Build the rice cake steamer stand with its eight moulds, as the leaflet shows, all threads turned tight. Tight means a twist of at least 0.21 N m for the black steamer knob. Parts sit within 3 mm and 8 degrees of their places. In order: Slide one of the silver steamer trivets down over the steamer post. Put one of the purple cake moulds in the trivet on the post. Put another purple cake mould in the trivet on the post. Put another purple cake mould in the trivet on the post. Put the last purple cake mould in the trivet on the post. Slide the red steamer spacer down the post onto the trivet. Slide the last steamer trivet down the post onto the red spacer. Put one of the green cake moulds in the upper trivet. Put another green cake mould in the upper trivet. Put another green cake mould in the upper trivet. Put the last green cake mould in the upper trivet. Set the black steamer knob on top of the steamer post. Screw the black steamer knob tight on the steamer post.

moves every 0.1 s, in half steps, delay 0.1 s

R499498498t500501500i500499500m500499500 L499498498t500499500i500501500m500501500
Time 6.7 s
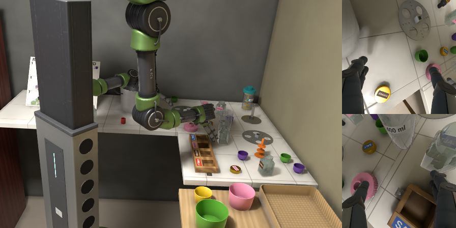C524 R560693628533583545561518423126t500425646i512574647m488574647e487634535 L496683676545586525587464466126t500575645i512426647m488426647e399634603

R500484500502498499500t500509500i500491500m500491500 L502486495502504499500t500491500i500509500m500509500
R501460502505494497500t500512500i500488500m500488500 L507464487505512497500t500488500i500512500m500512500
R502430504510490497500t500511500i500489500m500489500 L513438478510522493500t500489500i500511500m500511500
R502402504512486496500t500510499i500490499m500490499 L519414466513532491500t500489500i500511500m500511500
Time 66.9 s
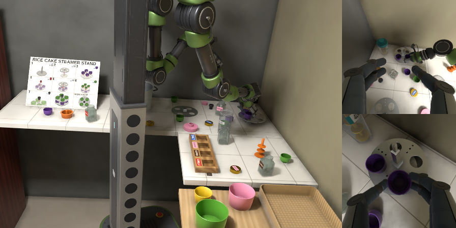C524 R631689688539584537571498430041t500471645i512529647m488529646e560620597 L579618704576565507509500400054t500536645i512465646m488465646e486634669

L499498497
hold
R497500498
R495504497499500502500
R496508495
R498510496
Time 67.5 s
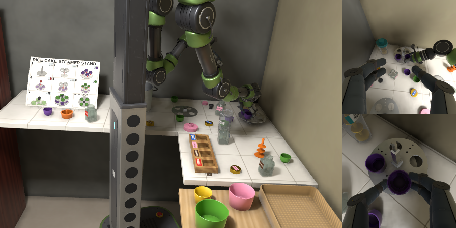C524 R631690687539585536571498430041t500471645i512529647m488529646e560620598 L579618704576565507509500400054t500536645i512465646m488465646e486634669

R499510497
R498510496
R497508498
hold
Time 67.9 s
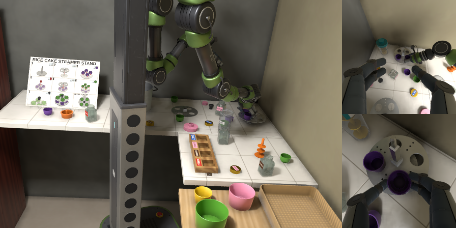C524 R631692687538585536571498430041t500471645i512529647m488529646e561620598 L579618704576565507509500400054t500536645i512465646m488465646e486634669

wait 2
Rt500507499i500493498m500494499
Rt500502500i500497500m500498500
Rt500499500i500501500m500501500
R499496497t500498500i500502500m500502500
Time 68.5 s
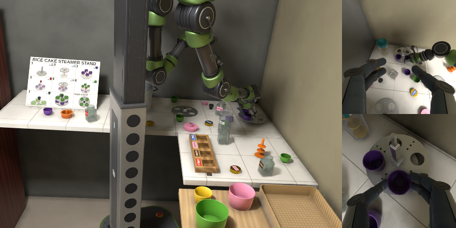C524 R630692687538585536571498430042t500470645i512530647m488529647e561620598 L579618704576565507509500400054t500536645i512465646m488465646e486634669

R499484497t500497500i500503500m500504500
R499470497t500496500i500504500m500504500
R498450496t500496500i500504500m500504500
R498434496m500503500
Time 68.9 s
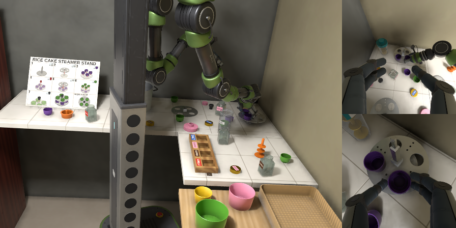C524 R631690687538585536571498430050t500466645i512533647m488533647e560621597 L579618704576565507509500400054t500536645i512465646m488465646e486634669

R497424498t500498500
R498426499
R498446499
hold
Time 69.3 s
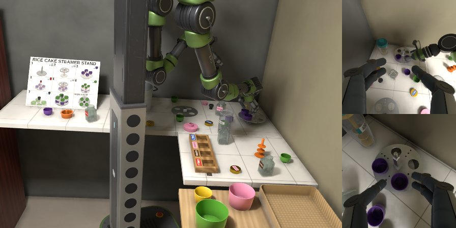C524 R630679687538585537571498430054t500464645i512535647m488535647e558622596 L579618704576565507509500400054t500536645i512465646m488465646e486634669

R499488497
hold
R499496497
hold
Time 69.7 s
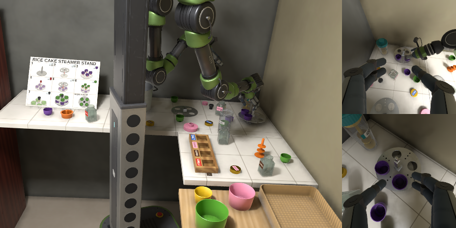C524 R631676687538585536571498430054t500464645i512535647m488535647e558622596 L579618704576565507509500400054t500536645i512465646m488465646e486634669

R493490488501500498500 L503510492502496501500t500503500i500497500m500497500
R487476472502498497500 L513530484499490504500
R481458453503498495500 L525558473499480509500
R474440435507496493500 L534582463498472513500
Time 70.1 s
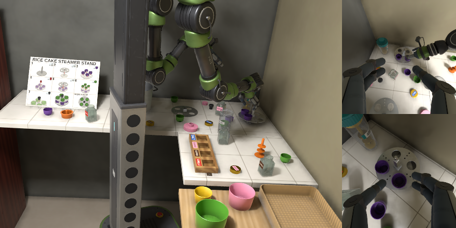C524 R629674684539584537571498430054t500464645i512535647m488535647e556624593 L581622703574566510513500401059t500538645i512462646m488463646e484634667

R469426417510496492500 L543604454499462516500
R463414401511494491500 L552624448497456519500
R458404390511494491500 L559638443496452521500
R454396385511494491500 L563646441494448520500
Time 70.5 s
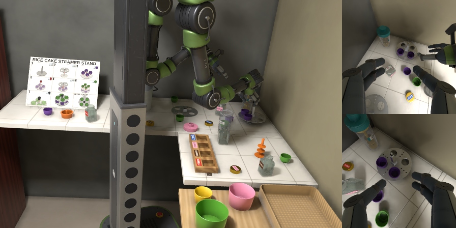C524 R624661670542580543573498432054t500464645i512535647m488535647e547630582 L589640696563574524535501406060t500539645i512462646m488462646e477633663

R453392382513494492500 L563648441492448519500
R453392382514492490500 L562642443491450518500
R453392380514492490500 L556630448490456515500
R453392380512492489500 L545616458492464512500
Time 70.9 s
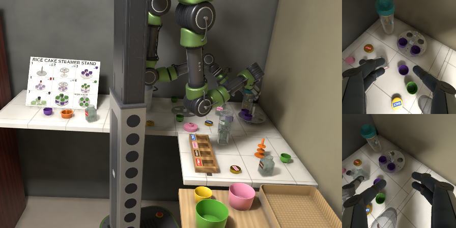C524 R617644652544574550576499435054t500464645i512535647m488535647e536633571 L598663688546581536559502419060t500539645i512462646m488462646e479634666

R453394382512494489500 L531596468493476507500
R455400391511494491500 L517578482495486504500
R459410403510496492500 L507554490
R464422416509496494500
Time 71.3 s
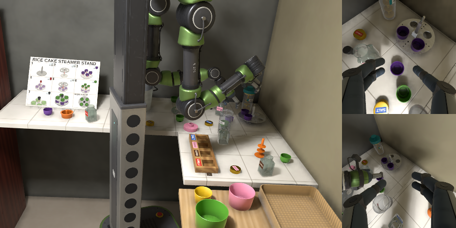C524 R610628634546568557578499437054t500464645i512535647m488535647e529634566 L603677684539584538567502426060t500539645i512462646m488462646e483634667

R472436431508496496500
R479452445506496494500
R487466462
hold
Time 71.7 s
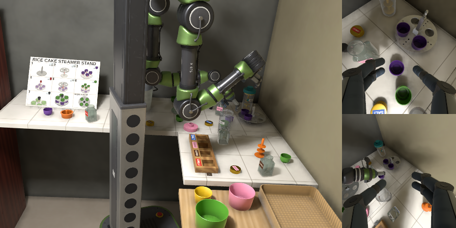C524 R607619625547565560579499439054t500464645i512535647m488535647e526634565 L603679684539584538567502426060t500539645i512462646m488462646e483634667

R494490491
hold
hold
hold
hold
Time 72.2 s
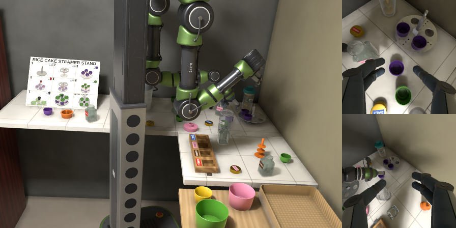C524 R606618624547564560579499439054t500464645i512535647m488535647e526634565 L603679684539584538567502426060t500539645i512462646m488462646e483634667

hold
R497500501502500501500 L497500501
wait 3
L497522505
L496546509502500501500
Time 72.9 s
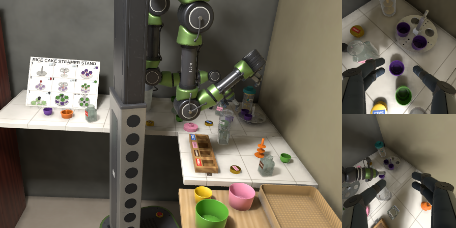C524 R606618624547564561579500439054t500464645i512535647m488535647e526634565 L603679684539584538567502426060t500539645i512462646m488462646e483634667

L498570511
L499580509
L498576506
L498562503
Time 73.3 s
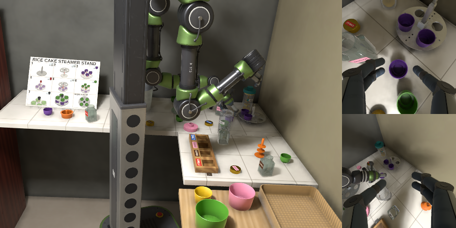C524 R606618624547564561579500439054t500464645i512535647m488535647e526634565 L602691685539584538567503426060t500539645i512462646m488462646e484634667

L497540501
hold
hold
hold
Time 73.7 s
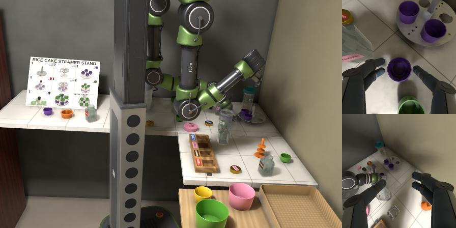C524 R606618624547564561579500439054t500464645i512535647m488535647e526634565 L602696686539584538567503426060t500539645i512462646m488462646e484634667

hold
L497498498t500492500i500508500m500508500
L498498496t500498500i500501500m500501500
L496498495t500495500i500504500m500504500
Lt500495500i500505500m500505500
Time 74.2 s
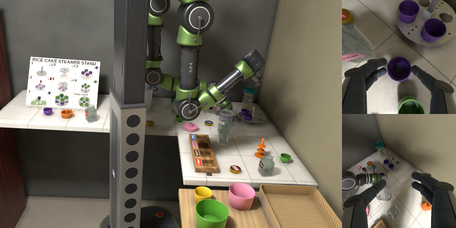C524 R606618624547564561579500439054t500464645i512535647m488535647e526634565 L602696685539584538567503426053t500535645i512465647m488465646e484634667

Lt500495500i500505500m500505500
Lt500495500i500505500m500505500
Lt500501500i500505500m500505500
L500494500t500497500i500502500m500502500
L500476500t500492498i500505499m500505499
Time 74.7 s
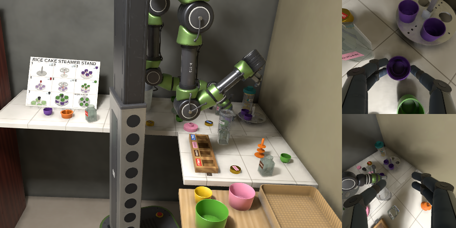C524 R606618624547564561579500439054t500464645i512535647m488535647e526634565 L602696685539584538567503426045t500532645i512470647m488470647e484634667

L504452501t500487497i500506498m500506498
L520430506i500507498m500507498
L542414513501500498500i500509498m500509498
L574406523501502498500
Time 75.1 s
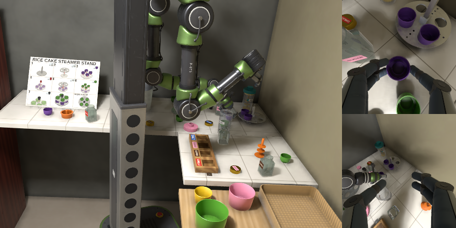C524 R606618624547564561579500439054t500464645i512535647m488535647e526634565 L604689685539584538567502426042t500529645i512470646m488470646e486634667

L596402533501504498500
L613400544501508498500
L618402554500512500500
L620408565500518500500
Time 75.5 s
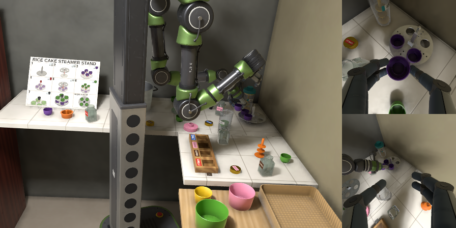C524 R606618624547564561579500439054t500464645i512535647m488535647e526634565 L619674691541583538565502424041t500529645i512471646m488470646e502632670

L620420573500522500500
L619460577500518500500
R497498501 L616508575
L590562555
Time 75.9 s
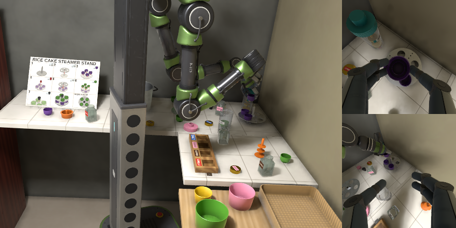C524 R606618624547564561579500439054t500464645i512535647m488535647e526634565 L639664702544583533557502418041t500529645i512471646m488470646e523625677

L561596531
L530610513500500500500
L511604502500498500500
L499586497
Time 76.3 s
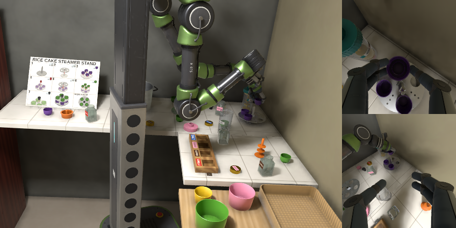C524 R606618624547564561579500439054t500464645i512535647m488535647e526634565 L649678707544584533556502417041t500529645i512471646m488470646e532620681

L497566498
L497540498
hold
hold
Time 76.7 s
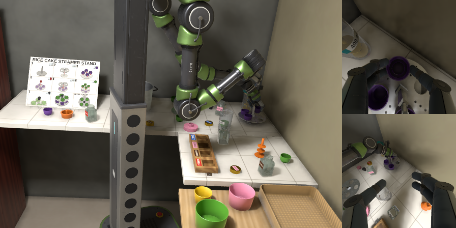C524 R606618624547564561579500439054t500464645i512535647m488535647e526634565 L649688707544584533557502418041t500529645i512471646m488470646e534618681

hold
hold
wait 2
L496502499499500502500
L496506499
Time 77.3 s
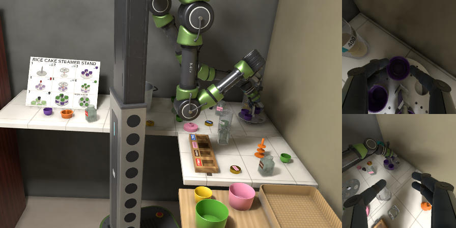C524 R606618624547564561579500439054t500464645i512535647m488535647e526634565 L649689707544584533557503418041t500529645i512471646m488470646e534618681

L496508499
L498508499
L498508499
L498508499
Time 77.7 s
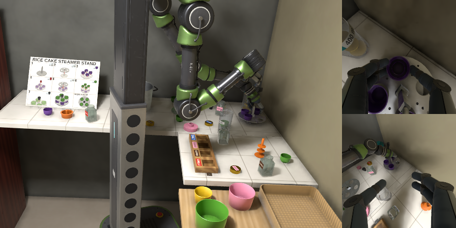C524 R606618624547564561579500439054t500464645i512535647m488535647e526634565 L649690707543584533557503418041t500529645i512471646m488470646e535618681

L497510498
L496508499500502500500
L496506499
hold
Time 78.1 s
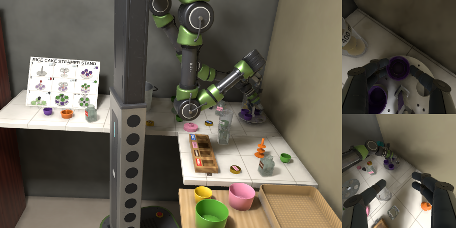C524 R606618624547564561579500439054t500464645i512535647m488535647e526634565 L649692707543584532557503418041t500529645i512471646m488470646e535618681

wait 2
L498498499t500493499i500506499m500507499
Lt500498500i500502500m500502500
Lt500501500i500499500m500499500
L498496499t500502500i500498500m500498500
L498484499t500503500i500497500m500497500
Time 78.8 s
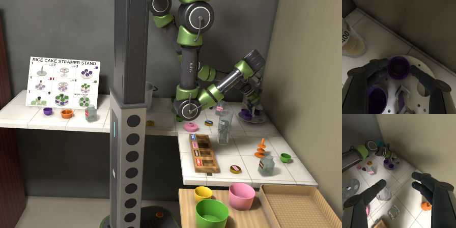C524 R606618624547564561579500439054t500464645i512535647m488535647e526634565 L649692707543584532556503417045t500531645i512469647m488469647e536617681

L497468501t500504500i500496500m500496500
L496448499
L497432501t500503500i500497500
L496424499t500502500
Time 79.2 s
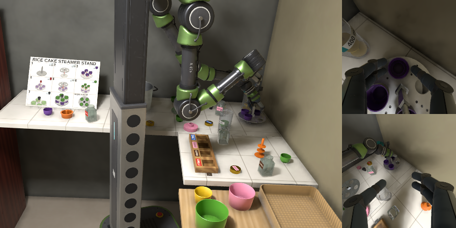C524 R606618624547564561579500439054t500464645i512535647m488535647e526634565 L649686707543584532556503417052t500535645i512466647m488466646e533619681

L497426501t500502500m500499500
L497446501
hold
L498488499
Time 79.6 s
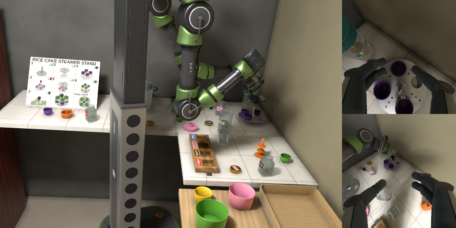C524 R606618624547564561579500439054t500464645i512535647m488535647e526634565 L649677707543584532556503417054t500536645i512465647m488465646e532620680

hold
hold
hold
L481482507498502499500t500503500i500497500m500497500
L465464517496504495500
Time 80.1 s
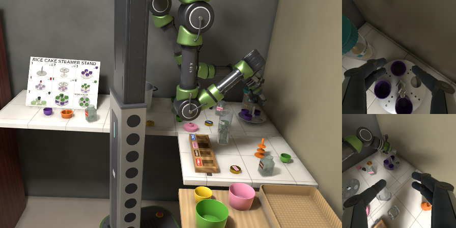C524 R606618624547564561579500439054t500464645i512535647m488535647e526634565 L649676707543584532556502417055t500537645i512465647m488465646e531620680

L441444531493508493500
L425428537491512489500
L405412538490516486500
L391400533491520484500
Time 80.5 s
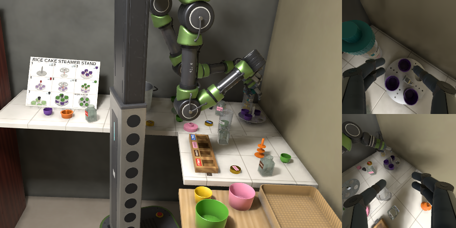C524 R606618624547564561579500439054t500464645i512535647m488535647e526634565 L639666712549583526552496414060t500539645i512462647m488462646e521625681

L379390523495524482500
L371386513498526482500
L367386501503526481500
L365388490505528482500
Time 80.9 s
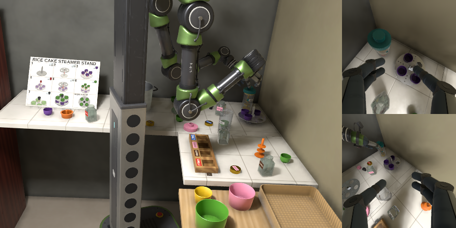C524 R606618624547564561579500439054t500464645i512535647m488535647e526634565 L620649715560578517539490409060t500539645i512462647m488462646e507630680

L364392481509528482500
L365394472511528483500
L369402466514526486500
L377412461516526487500
